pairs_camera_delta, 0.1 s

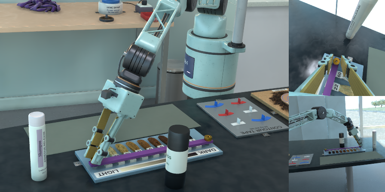R -162 190 1522, -43 90 9, -59 -35 72, 33. Camera 839, 5 -92 -39

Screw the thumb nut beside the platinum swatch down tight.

position x=+0 y=-1 z=-1 rotation rx=+0.0 ry=-6.6 rz=-3.2 grip=+8
